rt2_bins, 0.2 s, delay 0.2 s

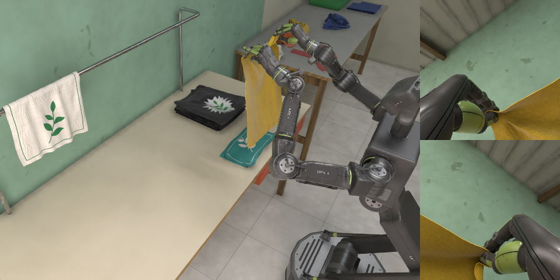R 613 -127 1369, 96 9 -27, 27 2 96, 0, tips 17 41 125, 22 51 126, 8 50 126, -13 47 122, -28 49 110. L 615 122 1373, 96 -11 -26, -26 3 -97, 0, tips 15 -43 124, 21 -51 126, 5 -49 126, -12 -47 121, -28 -88 110. Base. Camera 71 1266 1968, 41 -66 -63, -84 -55 3

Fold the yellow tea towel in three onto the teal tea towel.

0 128 128 128 128 128 128 255 128 128 128 128 128 128 128 128 128 128 128 128 128 128 128 128 128 128 128 128 128 255 128 128 128 128 128 128 128 128 128 128 128 128 128 128 128 127 121 128
